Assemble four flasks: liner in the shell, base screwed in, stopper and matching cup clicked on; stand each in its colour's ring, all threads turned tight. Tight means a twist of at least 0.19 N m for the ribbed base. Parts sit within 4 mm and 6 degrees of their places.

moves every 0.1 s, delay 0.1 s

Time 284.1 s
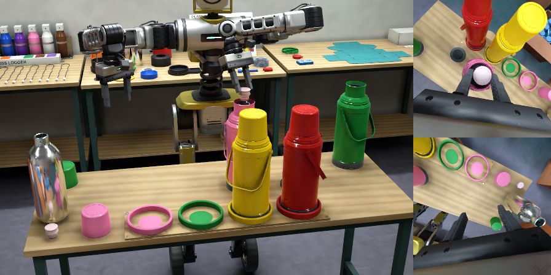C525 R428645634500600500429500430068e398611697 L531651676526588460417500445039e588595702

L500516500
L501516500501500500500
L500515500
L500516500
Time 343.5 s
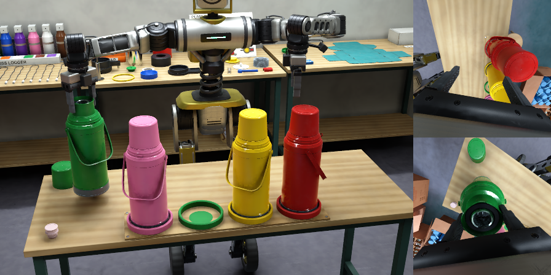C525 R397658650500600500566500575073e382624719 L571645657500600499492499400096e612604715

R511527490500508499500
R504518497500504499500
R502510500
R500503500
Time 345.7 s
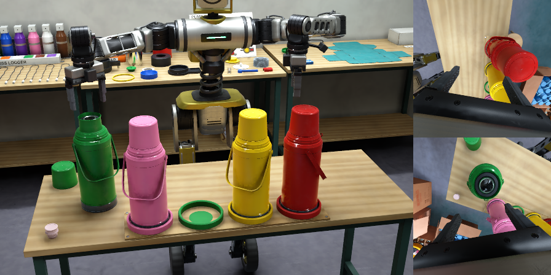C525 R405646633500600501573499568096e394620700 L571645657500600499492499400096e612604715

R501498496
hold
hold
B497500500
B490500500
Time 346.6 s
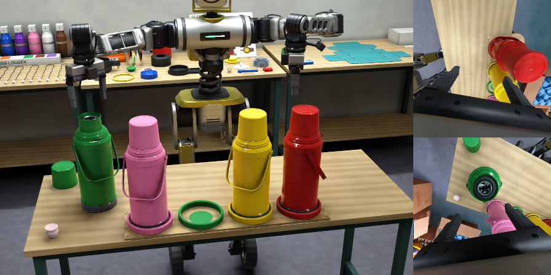C525 R404645639500600500573500568096e396618705 L570645665500600500493500400096e611604723

B441500501
B436500501
B434500501
B433500500
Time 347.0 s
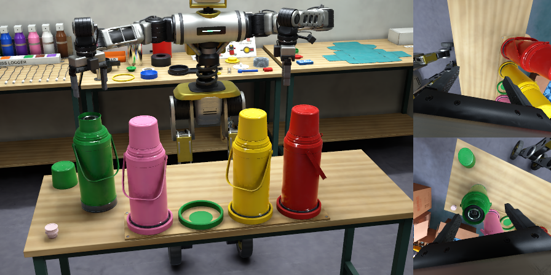C525 R401645663500600500573500568096e392618729 L567645689500600499493500400096e607604748

B434500500
B437500501
B443500501
B450500501
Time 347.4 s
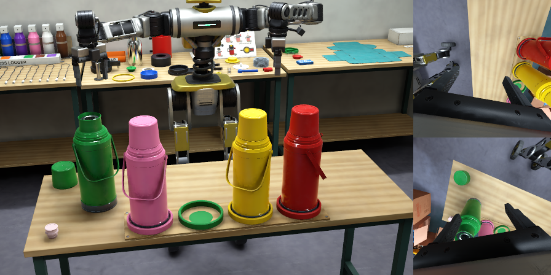C525 R397645691500600500573500569096e388618757 L562645718500600499493499400096e603604776

B459500501
B469500501
B480500500
hold
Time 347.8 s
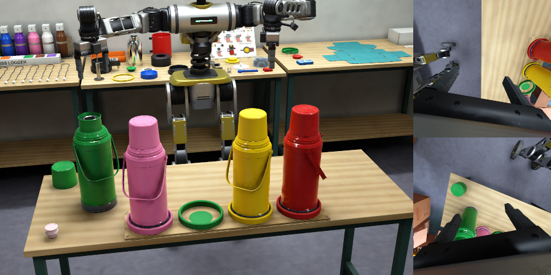C525 R394645710500600500573500569096e385618775 L560645736500600499493499400096e600604795

B500500495
B503500486
B504500474
R498500501500501500500 B506500464
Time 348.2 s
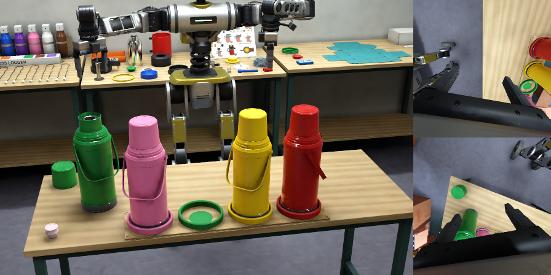C525 R392645712500600500574500567096e384618779 L558645736500600499492499400096e599604794

L498500500 B507499454
B508499445
R499500501 B510499437
L499499500 B511500431
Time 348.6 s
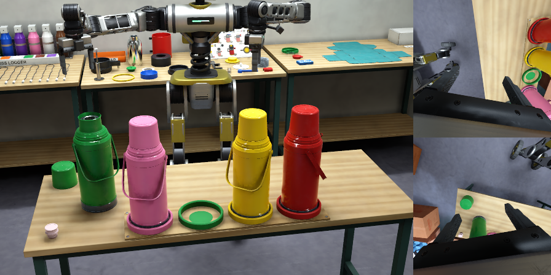C525 R374645724500600500583500557096e375618790 L542645726500600499479499402096e591604777

B512500426
B513499422
R499500501 B513499420
L499500500 B513499419
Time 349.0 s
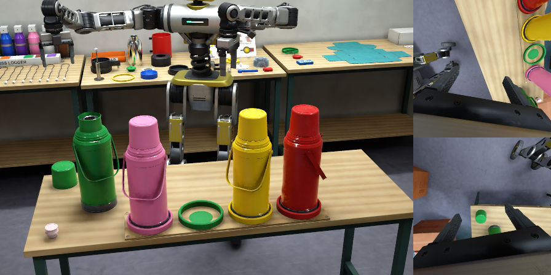C525 R350645747500600500593500537096e365618812 L514645712500600499458499409096e573604752

B513499421
B512499424
B511499428
B511499433
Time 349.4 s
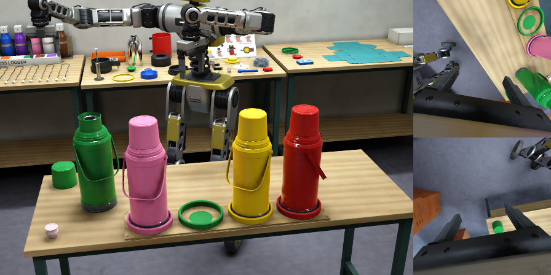C525 R330645778500600500599500514096e360618837 L481645705500600499438500422096e547604730

R500500500 L501500500 B510499441
R500500499 B508500449
R501500499 B507500459
R501499499 B505500469
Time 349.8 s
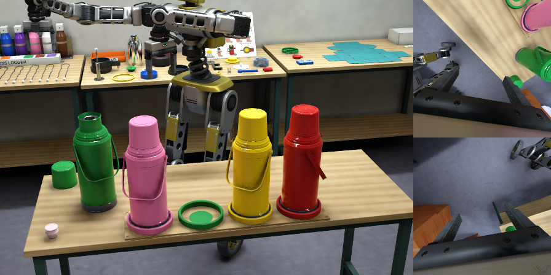C525 R319645804500600500600500496096e360618857 L455645705500600499425500434096e525604718

L501500500 B503500480
R500500499 B502500490
R501499499 L502500500 B506500498
L501500499 B515500501
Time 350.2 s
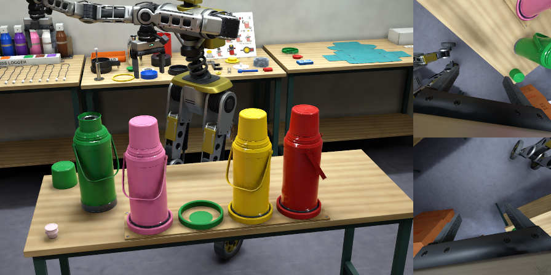C525 R317645814500600500599500490096e361618864 L446645706500600499420500440096e516604714

B528500501
B541500500
R499502498 B551500500
B558500500
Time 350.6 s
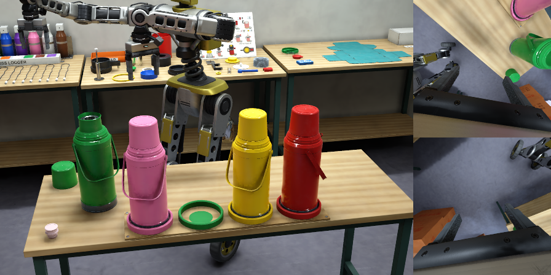C525 R310645805500600500599500490096e354618855 L440645698500600499420499439096e510604706

B562500500
B564500500
B564500500
B560500500
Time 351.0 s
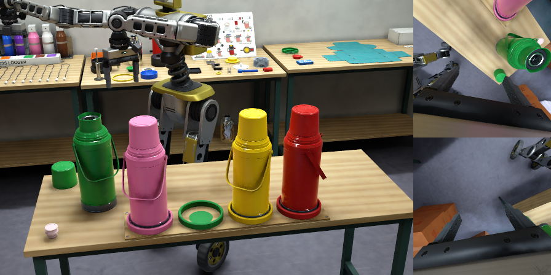C525 R293645785500600500599500490096e337618835 L423645678500600499421499439096e493604686

B553500500
B544500500
B533500500
B521500500
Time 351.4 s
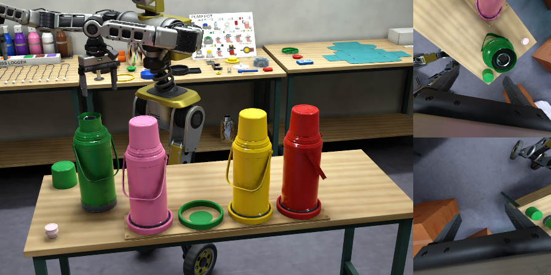C525 R278645766500600500599500490096e322618817 L408645659500600500421500439096e478604668

B509500501
B501500506
B498500515
B499500526
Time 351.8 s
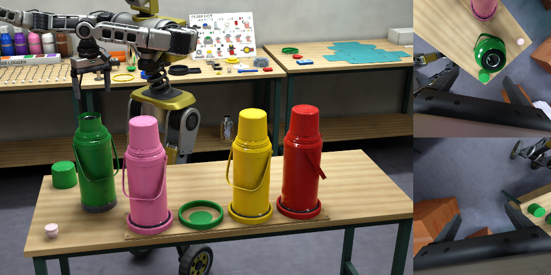C525 R275645761500600500600500490096e318618812 L405645655500600499421500439096e476604664

R500500498 B500500536
R500500498500499500500 L501501499 B501500546
B501500555
B501500563
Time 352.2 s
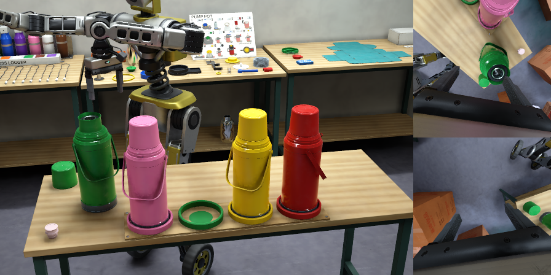C525 R278645744500600500600500501096e316618799 L418645652500600499427499431096e488604668

R500500499 L501500500 B500500569
B500500574
R501500499 B500500577
B500500580
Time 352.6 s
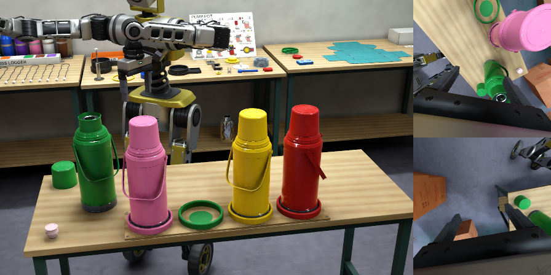C525 R289645711500600500598500521096e315618773 L445645650500600499443499418096e510604679

B500500581
B500500580
B500500577
B500500573
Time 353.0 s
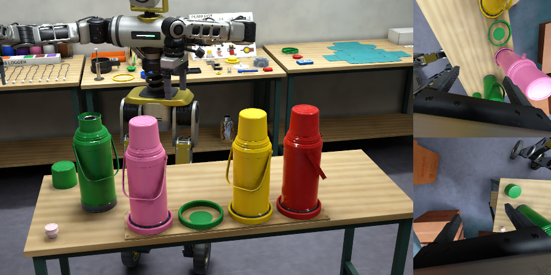C525 R310645676500600500590500544096e321618742 L477645654500600499464499407096e533604698

B500500568
B500500562
B500500555
R499500501 B500500546
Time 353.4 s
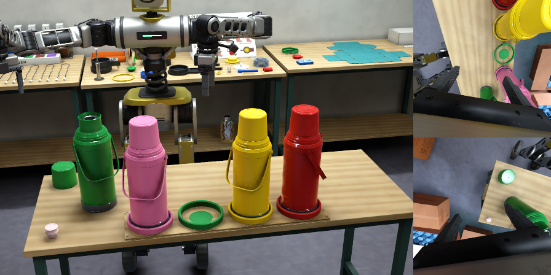C525 R335645651500600500579500562096e332618718 L502645663500600499484499401096e548604718

B500500536
L499500499 B500500525
R499500500 B500500514
R498500501 L498500499
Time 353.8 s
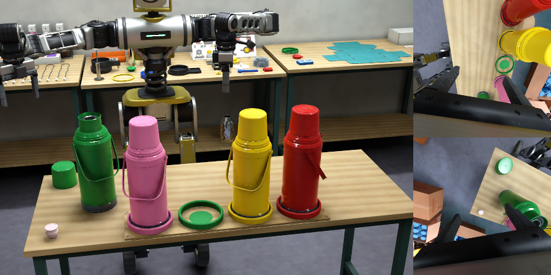C525 R350645640500600500571500570096e340618706 L515645671500600499495499400096e554604730

hold
hold
hold
L501500500
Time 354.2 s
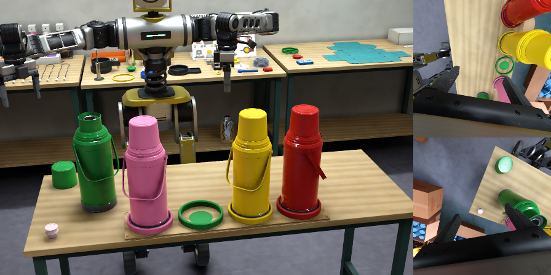C525 R351645640500600500571500571096e340618705 L516645671500600499496499400096e554604730

hold
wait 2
B507500498
B522500494
B537500490
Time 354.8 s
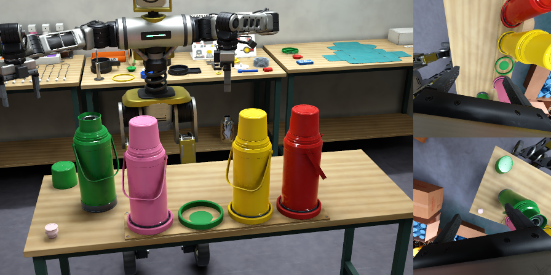C525 R350645639500600500571500570096e340618705 L516645669500600499496499400096e555604729

B545499488
B544499488
B534500491
B517500495
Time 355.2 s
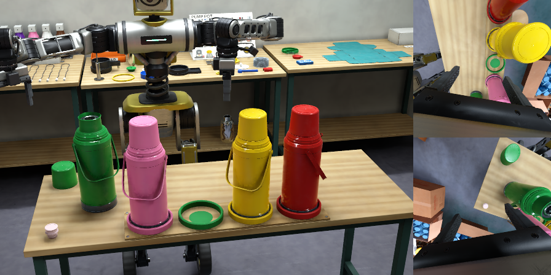C525 R349646623500600500573500568096e340618691 L515645648500600500492500400096e556604709

hold
hold
hold
hold
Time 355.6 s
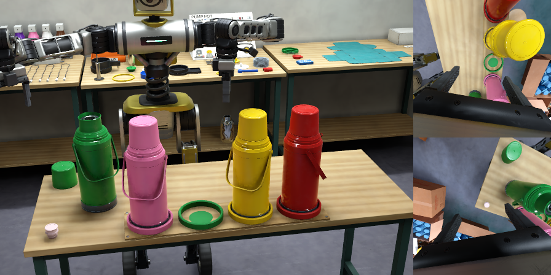C525 R348645622500600500574500568096e340618688 L514645646500600499492499400096e556604704

hold
hold
R503511497499500499500
R507523493498501498494
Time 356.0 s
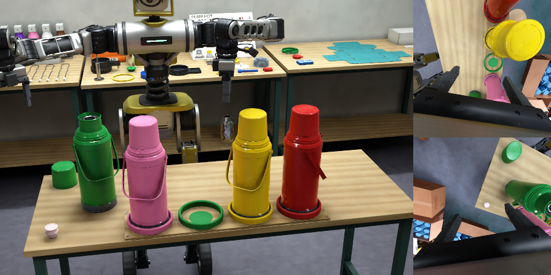C525 R348645622500600500574500568096e340618688 L514645646500600499492499400096e556604704

R510536489496502497500
R513544487494503496495
R514548486493503495500
R515549485493503494495
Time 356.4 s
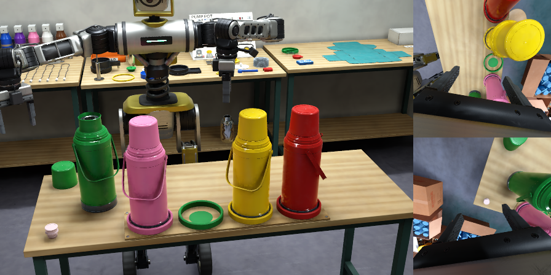C525 R353662617505600493576501565085e339624689 L514645646500600499492499400096e556604704

R515549485493503494500
R515549485493503494495
R515548485493503494500
R515548485493503494495
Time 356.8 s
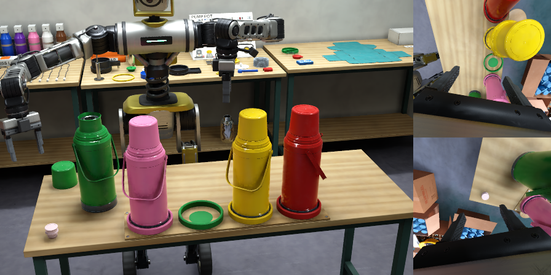C525 R360683610513598483579500562075e339632691 L514645646500600499492499400096e556604704

R515549485492504494500
R515549485492504495495
R514549485492503495500
R514548485492503495495
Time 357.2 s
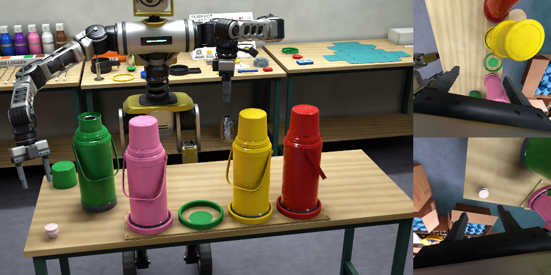C525 R366704604520594472582500557065e343642690 L514645646500600499492499400096e556604704

R514547485493503495500
R513545486493503496500
R511536489495502497500
R507524493496501498500
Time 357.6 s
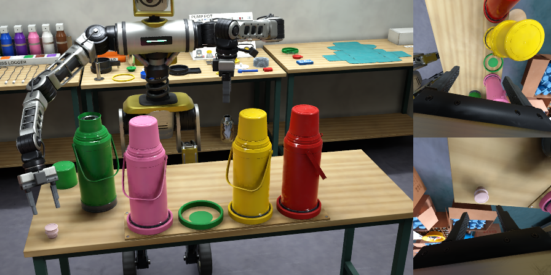C525 R372724598525589462584500554060e351652688 L514645646500600499492499400096e556604704

R503512496498501499500
hold
hold
R500499500
R500501500
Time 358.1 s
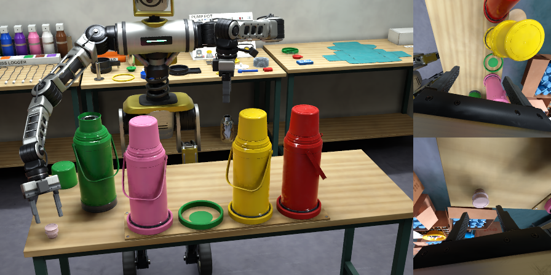C525 R373729597526588459585500553060e356656687 L514645646500600499492499400096e556604704

R501507499
R502514499
R501517499
R500516500
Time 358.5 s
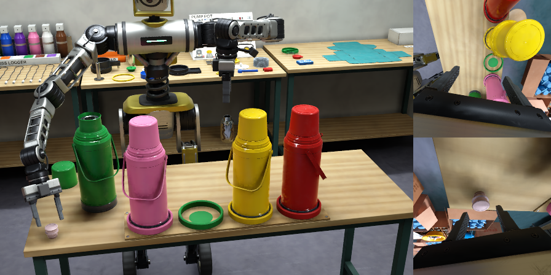C525 R374732596526588460585500553060e358657686 L514645646500600499492499400096e556604704

R500511500
R500506500500500501460
R501503500500500501460
R500502500500500500460
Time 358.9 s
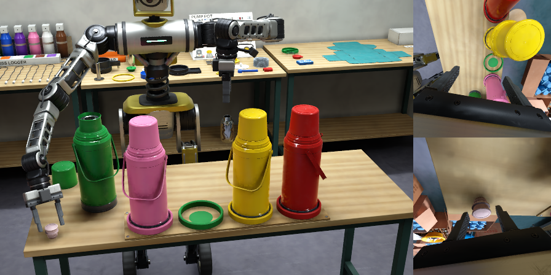C525 R374737596525588459585500553043e362658684 L514645646500600499492499400096e556604704

R499501500500500500490
R499502500500500500490
R500502500500500500490
hold
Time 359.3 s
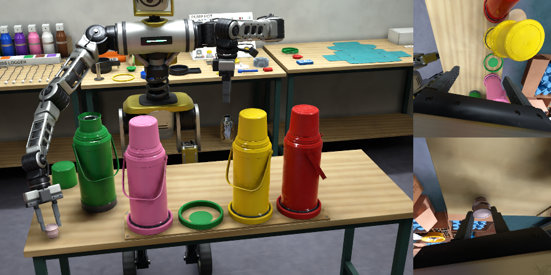C525 R374737596525588459585500553038e363659684 L515645646500600499492499400096e556604704

hold
hold
R500489501
R501475502500499500500
R502459504500496500500
